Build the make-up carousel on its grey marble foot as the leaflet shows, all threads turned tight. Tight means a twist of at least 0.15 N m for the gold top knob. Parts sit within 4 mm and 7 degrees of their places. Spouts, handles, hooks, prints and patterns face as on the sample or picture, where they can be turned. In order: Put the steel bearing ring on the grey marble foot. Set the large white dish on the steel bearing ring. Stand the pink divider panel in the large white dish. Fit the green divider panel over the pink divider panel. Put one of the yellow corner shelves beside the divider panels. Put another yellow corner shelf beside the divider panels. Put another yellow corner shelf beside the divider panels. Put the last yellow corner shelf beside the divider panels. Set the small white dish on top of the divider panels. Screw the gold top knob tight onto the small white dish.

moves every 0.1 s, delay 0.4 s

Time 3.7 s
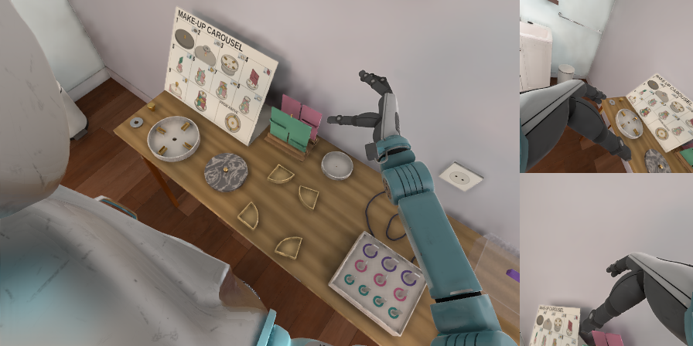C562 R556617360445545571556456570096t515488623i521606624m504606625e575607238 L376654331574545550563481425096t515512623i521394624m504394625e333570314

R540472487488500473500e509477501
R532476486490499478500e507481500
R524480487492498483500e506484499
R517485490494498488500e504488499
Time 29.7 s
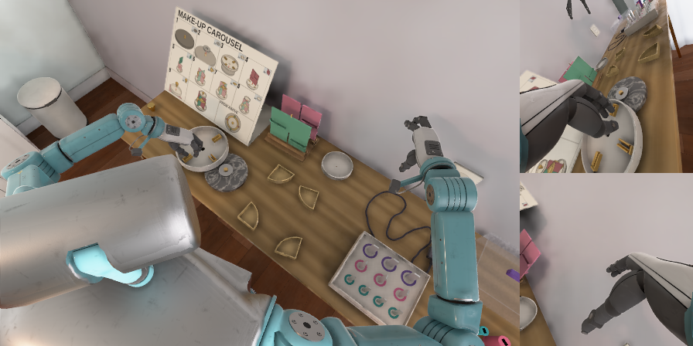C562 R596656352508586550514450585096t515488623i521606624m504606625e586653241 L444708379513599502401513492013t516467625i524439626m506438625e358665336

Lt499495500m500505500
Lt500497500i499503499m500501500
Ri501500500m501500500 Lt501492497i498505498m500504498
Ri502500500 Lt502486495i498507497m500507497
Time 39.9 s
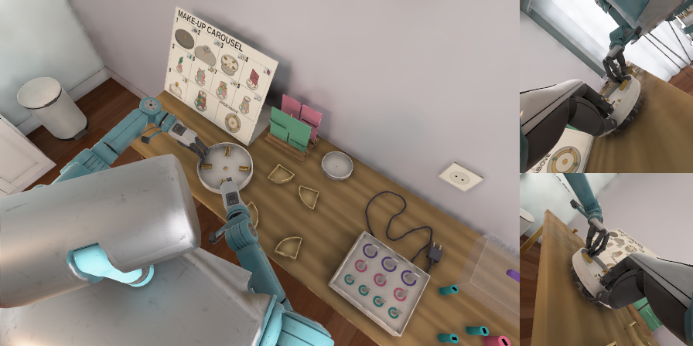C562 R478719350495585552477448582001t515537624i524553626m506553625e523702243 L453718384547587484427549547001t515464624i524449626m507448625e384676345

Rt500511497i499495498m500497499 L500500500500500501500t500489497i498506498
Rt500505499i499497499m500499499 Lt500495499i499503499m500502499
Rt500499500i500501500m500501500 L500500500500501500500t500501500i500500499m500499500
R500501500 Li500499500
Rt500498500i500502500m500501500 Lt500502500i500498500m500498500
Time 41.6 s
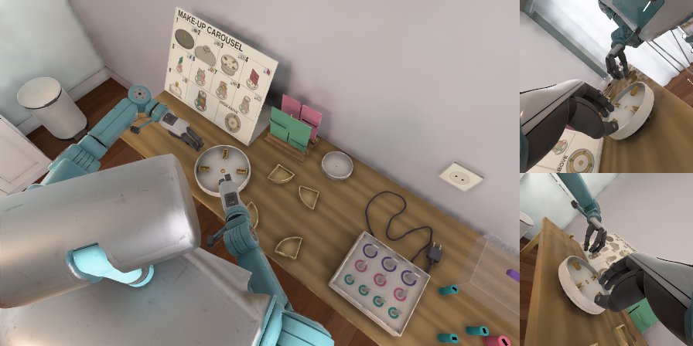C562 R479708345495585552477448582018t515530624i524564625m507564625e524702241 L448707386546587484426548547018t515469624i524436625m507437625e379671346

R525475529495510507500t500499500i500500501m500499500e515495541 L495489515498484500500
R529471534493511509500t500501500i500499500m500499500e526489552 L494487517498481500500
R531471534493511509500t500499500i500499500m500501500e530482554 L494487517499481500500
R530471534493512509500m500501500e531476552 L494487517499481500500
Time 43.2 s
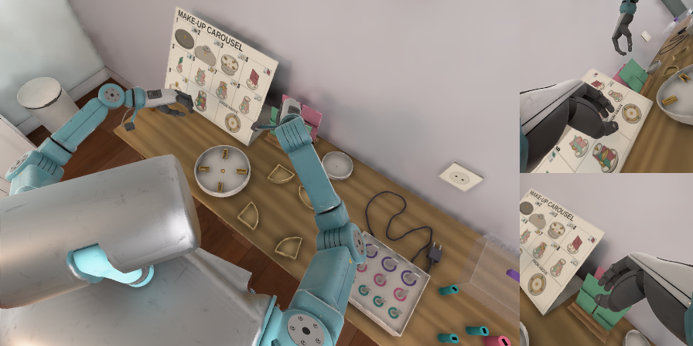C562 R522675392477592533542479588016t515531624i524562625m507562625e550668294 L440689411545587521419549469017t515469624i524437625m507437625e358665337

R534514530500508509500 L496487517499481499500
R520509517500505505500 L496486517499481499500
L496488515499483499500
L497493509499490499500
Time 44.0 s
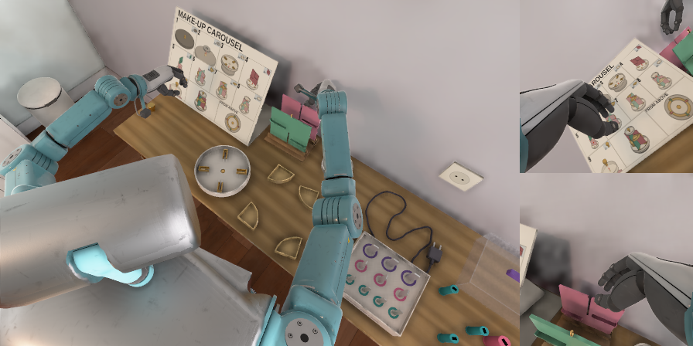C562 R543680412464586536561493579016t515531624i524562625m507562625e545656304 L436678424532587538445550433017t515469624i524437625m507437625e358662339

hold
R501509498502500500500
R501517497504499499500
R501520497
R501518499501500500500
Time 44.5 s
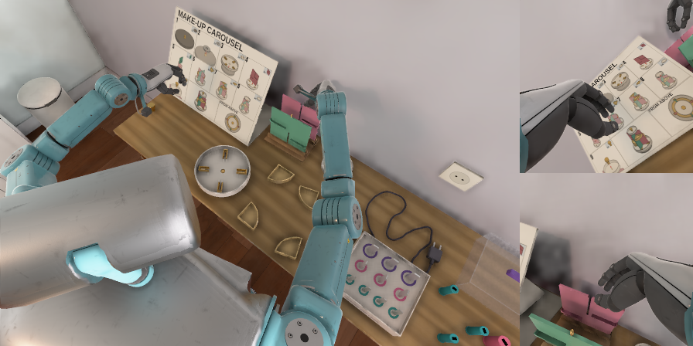C562 R543680412465586536561492579016t515531624i524562625m507562625e545656304 L436678425532587538445550433017t515469624i524437625m507437625e358662339

R501517500
R500515501t500501500i500497500m500498500
R500509500t500504500i500495500m500495500
R500503500i500495500
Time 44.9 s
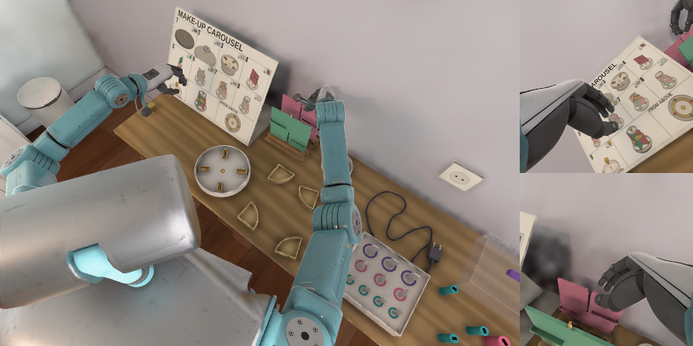C562 R543685412465585539561489579016t515531624i524562625m507562625e546661301 L436678425532587538445550433017t515469624i524437625m507437625e358662339

R500500500500501500500i500495500m500495500
Rt500503500i500495500m500495500
Rt500503500i500494500m500495500
Rt500503501m500495500
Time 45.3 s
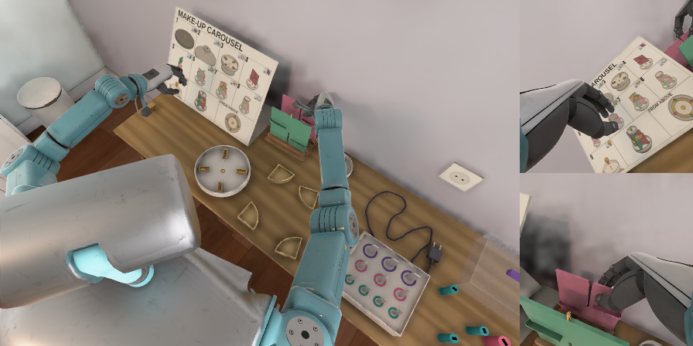C562 R543691412465585539561489579010t515533624i524559626m507559625e545662301 L436678425532587538445550433017t515469624i524437625m507437625e358662339

Rt500501500i499499500m500499500
R500499500500499500500t500505498i499498498m500499498
R500490500t501509497i499496498m499497498
R500479499t501510497i499495498m499496498
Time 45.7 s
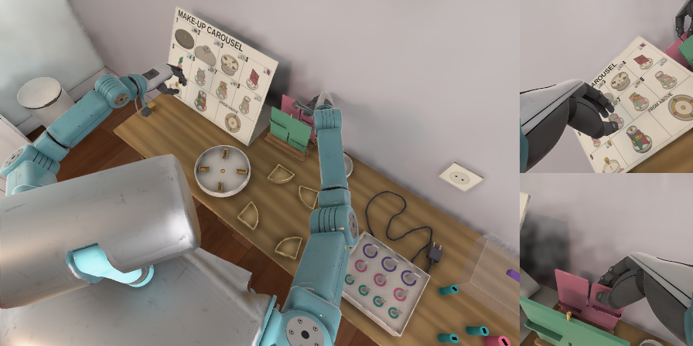C562 R543691412465585539562489578002t515536624i524553626m507553626e545662301 L436678425532587538445550433017t515469624i524437625m507437625e358662339

R500472499t501510497m499495498
R500474499i498494498
R500484500
R500494500
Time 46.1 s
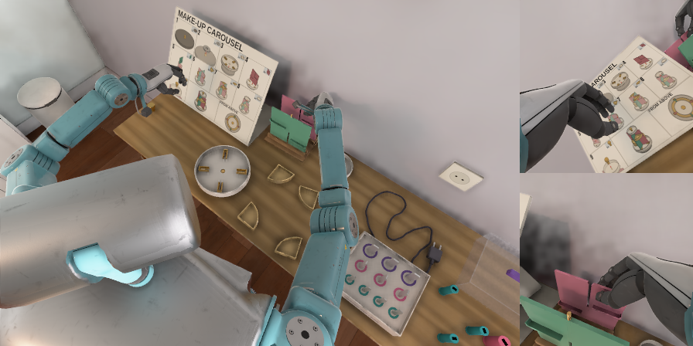C562 R543690412465585539561489579001t515537624i524553625m507553625e545662301 L436678425532587538445550433017t515469624i524437625m507437625e358662339

hold
hold
R500477500500498500500
R500454500501495501500e509478506
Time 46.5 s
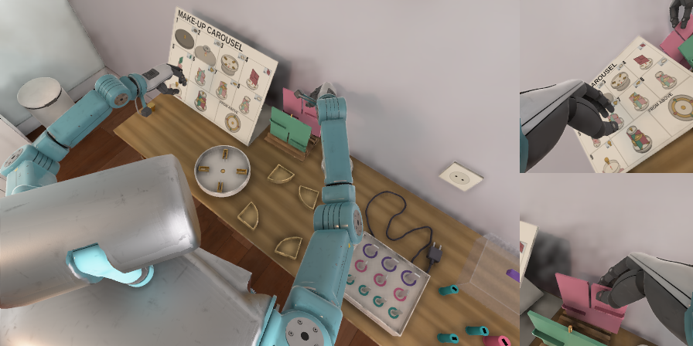C562 R543680411465585539561489579000t515537624i524552626m506553625e546659302 L436678425532587538445550433017t515469624i524437625m507437625e358662339

R501443500501494501500e510470508
R501445500500495501500
R499444499500495501500
R495445498500494501500
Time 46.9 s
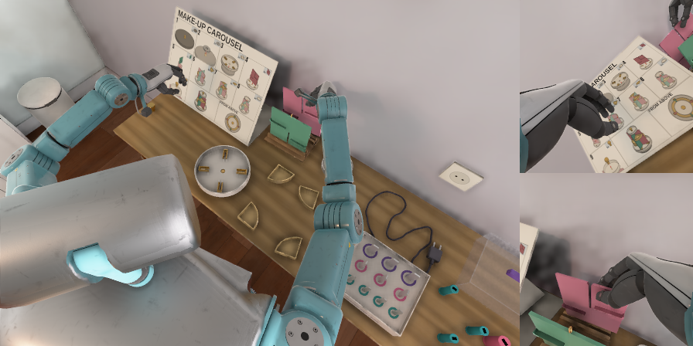C562 R543674411464585538559489580000t515537624i524552626m506552625e548655303 L436678425532587538445550433017t515469624i524437625m507437625e358662339

R488449493500493501500
R480453487500493501500
R470464480500493501500
R461476476501493502500
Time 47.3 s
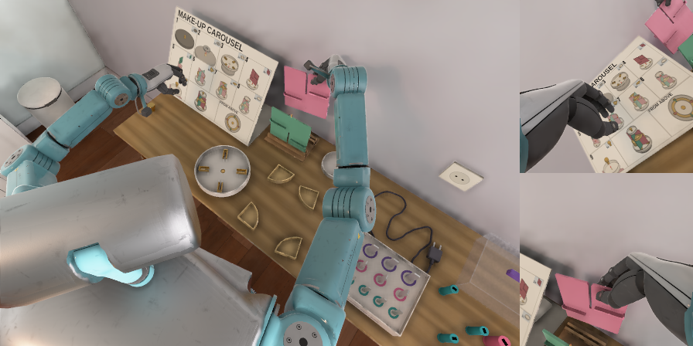C562 R543653411460584536554489584000t515537624i524552626m506553625e550645306 L436678425532587538445550433017t515469624i524437625m507437625e358662339

R457489473500493502500
R455496472500494501500e505512495
R454503471500494501500e512507492
R454509471500494502500e511507492
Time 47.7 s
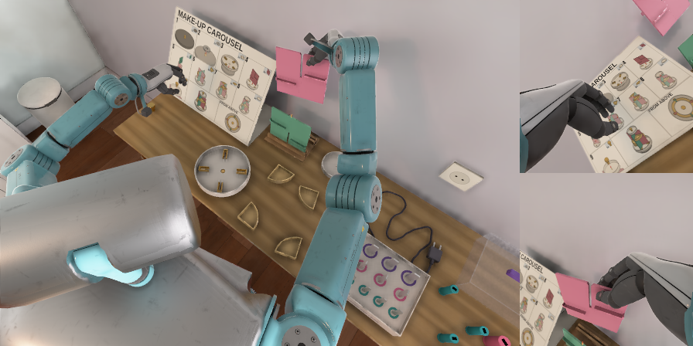C562 R532632404455584531544490589000t515537624i524552626m506552625e549638308 L436678425532587538445550433017t515469624i524437625m507437625e358662339

R456518472499494502500e509511492
R459526474499493502500e506515492
R464534478499493502500e503522492
R468539480500493502500
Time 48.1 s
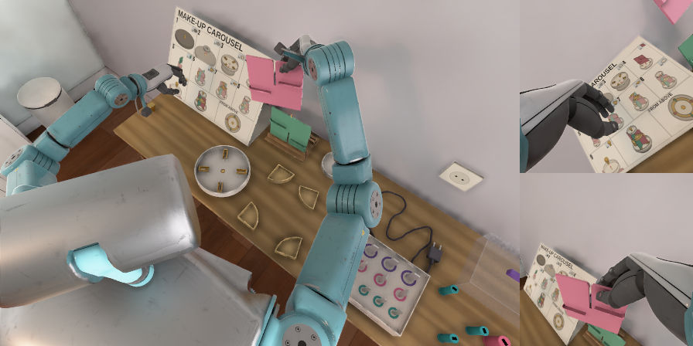C562 R513631392452583528536489593000t515537624i524552626m506553625e553642305 L436678425532587538445550433017t515469624i524437625m507437625e358662339

R472544483500494501500
R475545485500494501500
R476548485499494501500
R477548485499494501500
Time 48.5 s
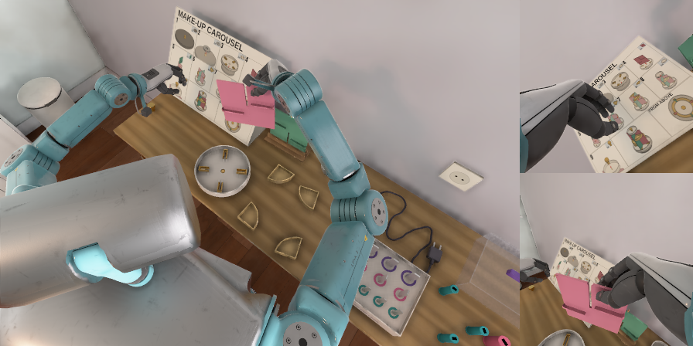C562 R496643382447582523527491596000t515537624i524552626m506553625e554651302 L436678425532587538445550433017t515469624i524437625m507437625e358662339

R477548486500494501500
R479544487500495501500
R487528491500497501500e497514490
Re501503496
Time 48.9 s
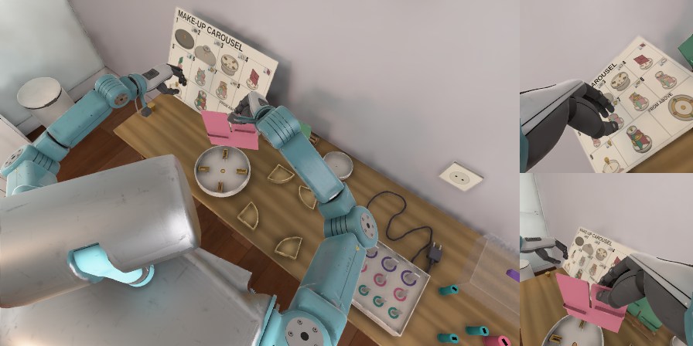C562 R485663375445581518519491598000t515537624i524552626m506552625e552664296 L436678425532587538445550433017t515469624i524437625m507437625e358662339

hold
hold
hold
hold
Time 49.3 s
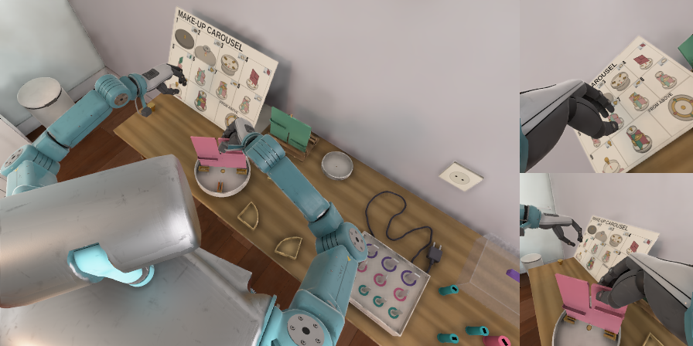C562 R478678370443581515513491599000t515537624i524552626m506553625e550671291 L436678425532587538445550433017t515469624i524437625m507437625e358662339

hold
R501500501
hold
hold
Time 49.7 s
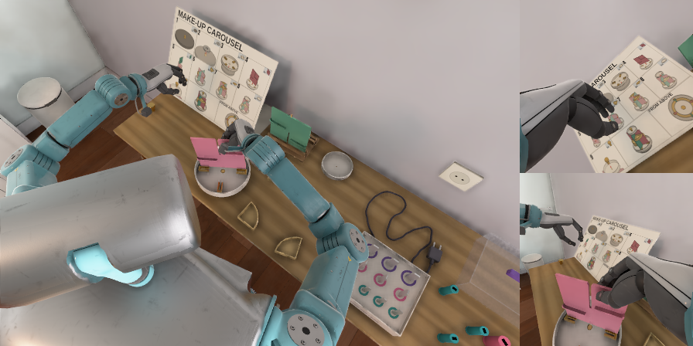C562 R478678370443581515513491599000t515537624i524552626m506552625e550671291 L436678425532587538445550433017t515469624i524437625m507437625e358662339

hold
R499507500499500502500
R498514501499499503500
R498515501499499502500t501510497m500497499
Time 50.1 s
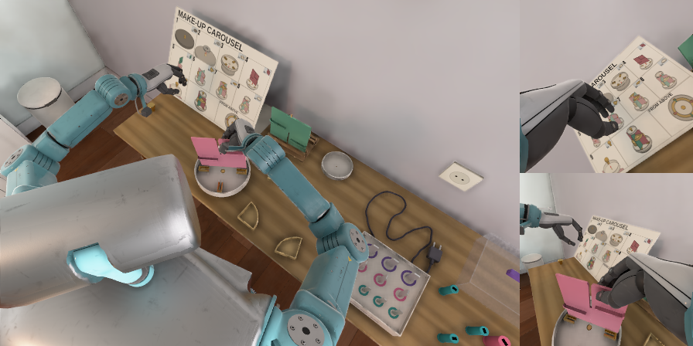C562 R478678371443581515513492599000t515537624i524552626m506552625e550671291 L436678425532587538445550433017t515469624i524437625m507437625e358662339

R499512500
R499510500500500501500
R500508500
R500505500
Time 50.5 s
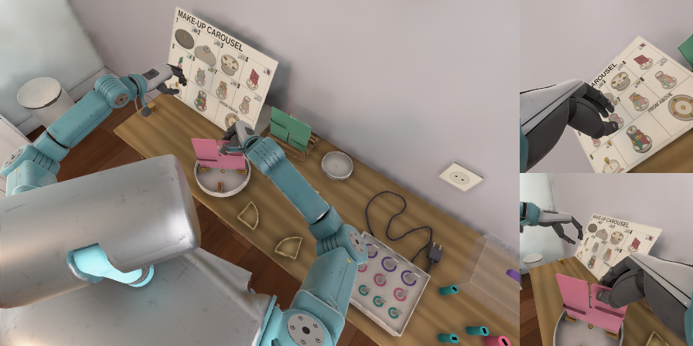C562 R478681371441579513513493599000t515537624i524552626m506553625e550673290 L436678425532587538445550433017t515469624i524437625m507437625e358662339

hold
hold
hold
R500496499
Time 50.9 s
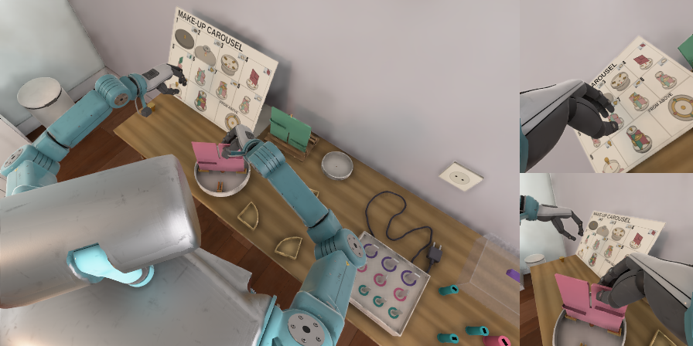C562 R478685371440579514513493599000t515537624i524552626m506553625e549675289 L436678425532587538445550433017t515469624i524437625m507437625e358662339

R500492500
hold
R500497500
hold
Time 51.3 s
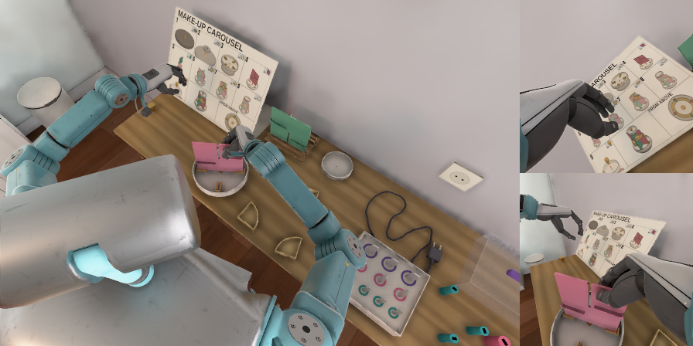C562 R477685371440579513513493599000t515537624i524552626m506553625e549675289 L436678425532587538445550433017t515469624i524437625m507437625e358662339

hold
R497498501500501499500
R495497501499502497500
R495500501
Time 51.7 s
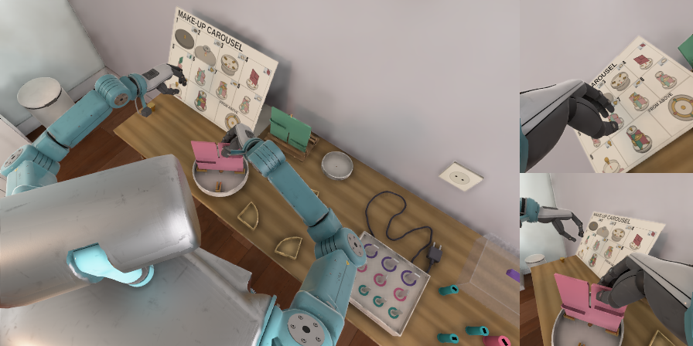C562 R477683371440579513513493599000t515537624i524552626m506553625e549674289 L436678425532587538445550433017t515469624i524437625m507437625e358662339

R498505500500500499500
R500507500
R501507500
R500504500
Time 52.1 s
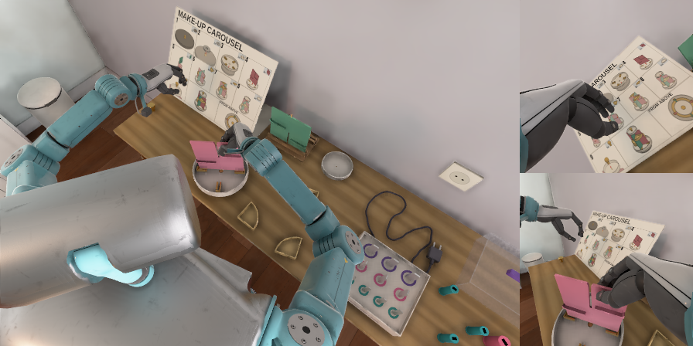C562 R476683371442581514514494599000t515537624i524552626m506553625e548674291 L436678425532587538445550433017t515469624i524437625m507437625e358662339

hold
hold
R500500500t501505498i500497499m500498499
Rt500501500i500499500m500499500
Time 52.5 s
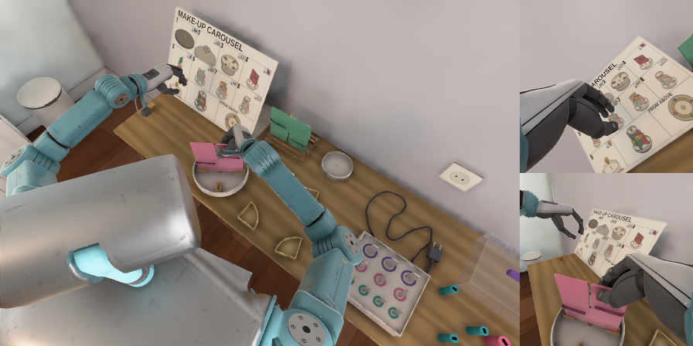C562 R476685371442581514514493599000t515537624i524552626m506553625e547675290 L436678425532587538445550433017t515469624i524437625m507437625e358662339

Rt500499500i500501500m500501500
R500499500t500499500i500502500m500502500
R500493500t500498500i500503500m500503500
R500486500t500497500i500503500m500503500
R500478500t500494500i500509500m500508500
R500474500t501496500
R500483500t501498500
R500494500
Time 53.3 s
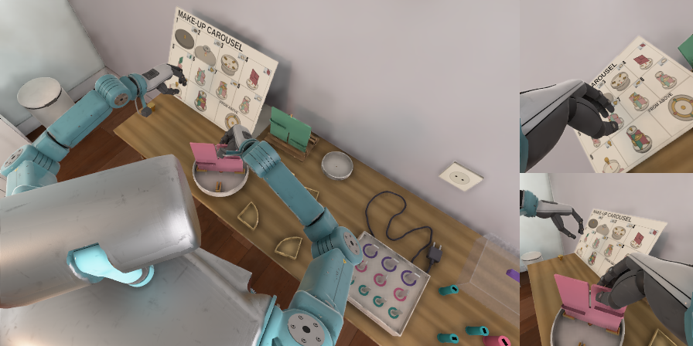C562 R476684371442581514514493599005t514535624i524555626m506556626e548674291 L436678425532587538445550433017t515469624i524437625m507437625e358662339

hold
hold
R523497496502502496500e517494493 L514493507500499507500
R545494492503503493500 L528485514500499513500
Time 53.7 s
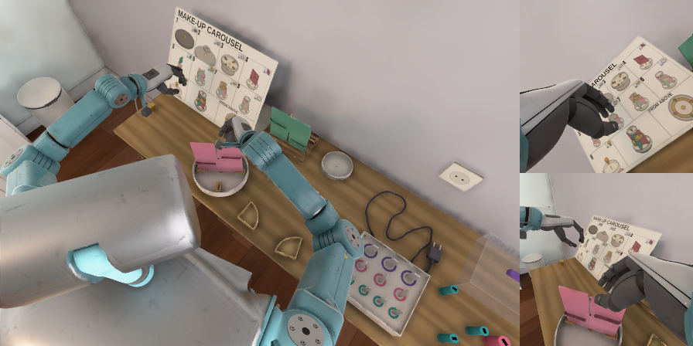C562 R476676371442581514514493599017t515530624i524563626m506563626e548671294 L436678425532587538445550433017t515469624i524437625m507437625e358662339

R557494491504504491500 L536480517500498516500
R556496491504504491500 L535481516500497516500
R554497491504503491500 L533480516500497516500
R554498490504503491500 L534481517500497516500
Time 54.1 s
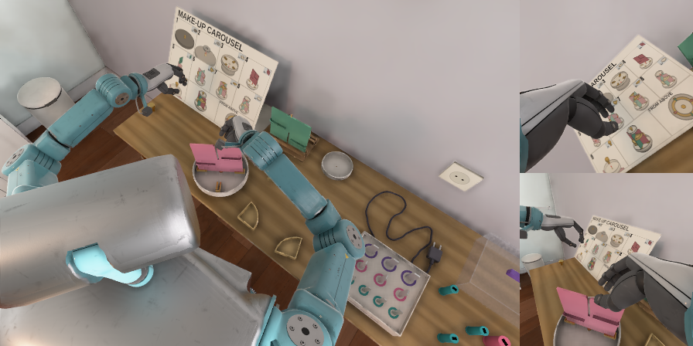C562 R482675370446582516516491598018t515530624i524563626m506563626e554669290 L439676427526589538443546432017t515469624i524437625m507437625e366663345

R556499491505503491500e529489469 L535481517500496516500
R555500491505503491500e528488467 L532482515500496515500
R554500490504503491500 L519488509501497509500
R554500490504503491500 L506496503501499503500
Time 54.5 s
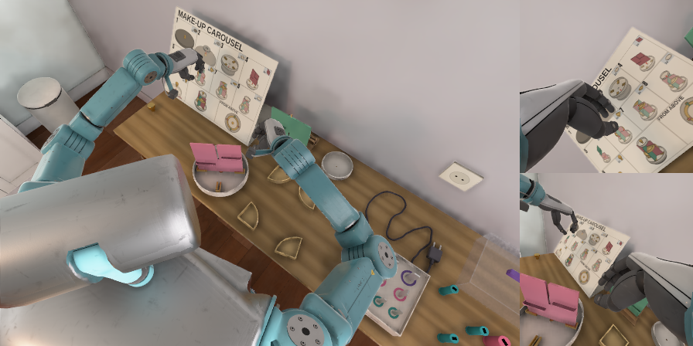C562 R506673366458588524519483597018t515530624i524563626m506563626e567666279 L453668434503592538436531430017t515469624i524437625m507437625e387657358

R554500491504503491500
R554502491504503491500
R555503491505503491500
R555503491505502491500
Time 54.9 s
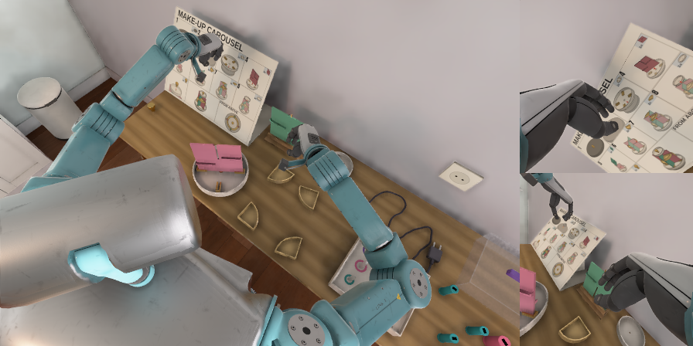C562 R531673363471590532521474594018t515530624i524563626m506563626e578661264 L463662439485591538435520427017t515469624i524437625m507437625e401650363

R555504491504502491500 L500500500
R555506491504502490500
R554506491505502490500e506485475
R554507491505502491500e505485478
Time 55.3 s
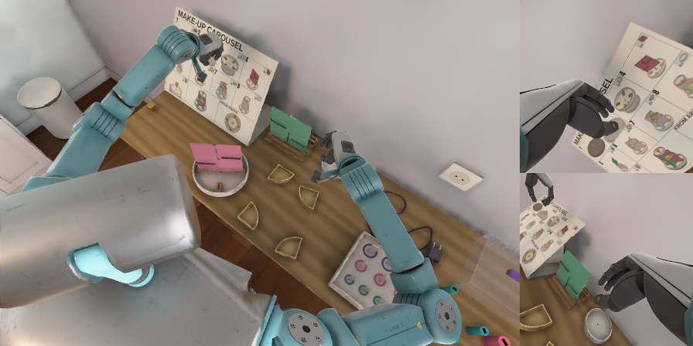C562 R554674359485591539520464591018t515530624i524563626m506563626e584656250 L463662439485591539435520427017t515469624i524437625m507437625e401650363

R554507491505502491500
R551507492504502491500
R532504495
R511501498501501498500
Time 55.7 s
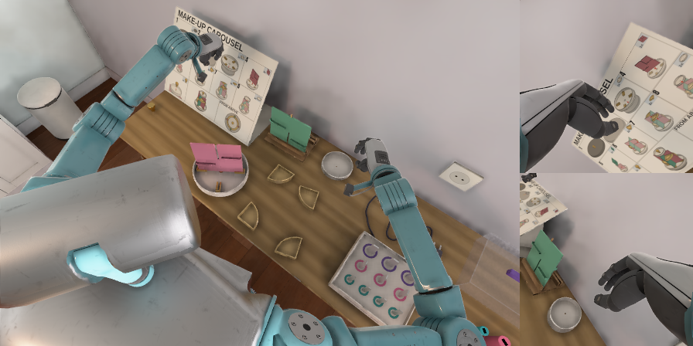C562 R578676355498589545517456588018t515530624i524563626m506563626e587650239 L463662439486591539435521427017t515469624i524437625m507437625e401650362

hold
hold
R500500500
hold
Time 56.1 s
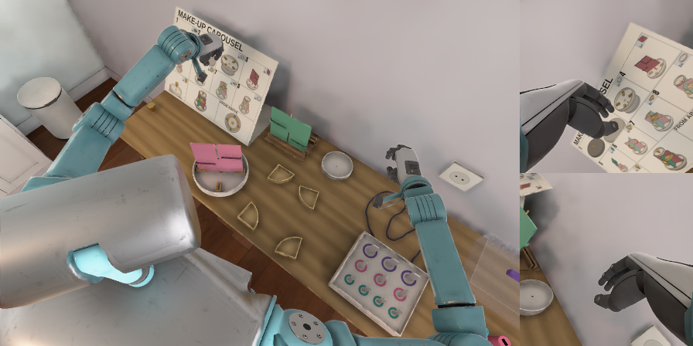C562 R596678353508587549514450586018t515530624i524563626m506563626e587647236 L463662439486591539435521427017t515469624i524437625m507437625e401650362

hold
R499501500
hold
hold
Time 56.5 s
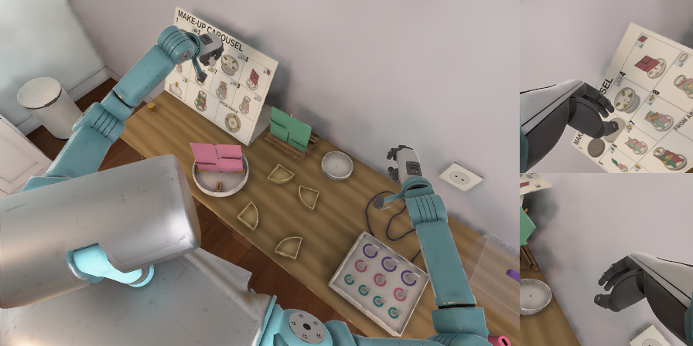C562 R596678352508586550514450585018t515530624i524563626m506563626e587647236 L463662439486591539435521427017t515469624i524437625m507437625e401650362

hold
B499497500
B497490500
B495479501
B493467501
B490457502
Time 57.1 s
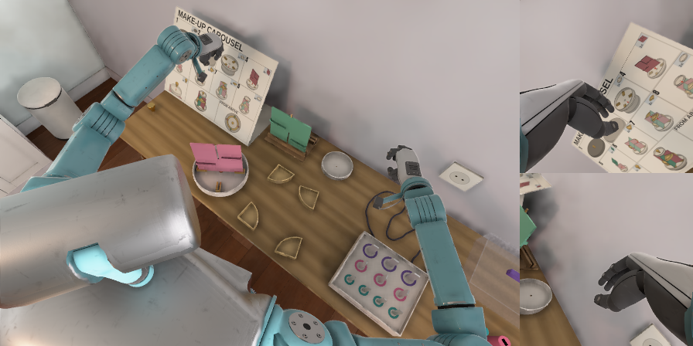C562 R596678352508587549514450585018t515530624i524563626m506563626e588648235 L463663439486591539435521427017t515469624i524437625m507437625e401650362

B488450502
B486444502
B485440502
B485438503
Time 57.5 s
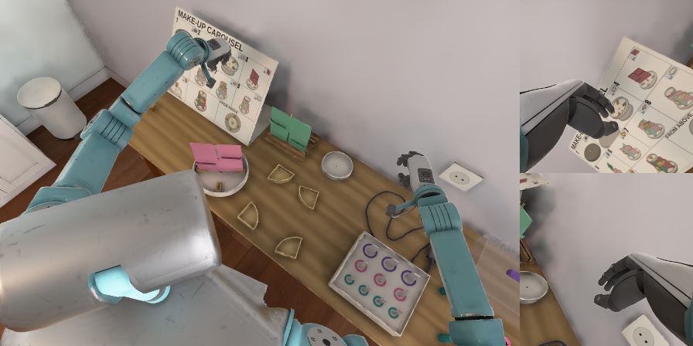C562 R606678345508587549514450585018t515530624i524563626m506563626e598648228 L473663431486591538435521427017t515469624i524437625m507437625e412650354

R501500500 B485438503
B485440502
B486444502
B488450502
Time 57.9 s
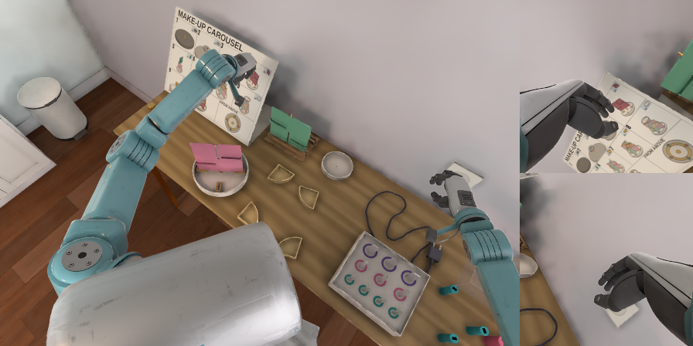C562 R624678331508586550513450585018t515530624i524563626m506563626e614648216 L491662416485591538436521426017t515469624i524437625m507437625e427650341

B490458501
B492468501
B495479501
B498489501
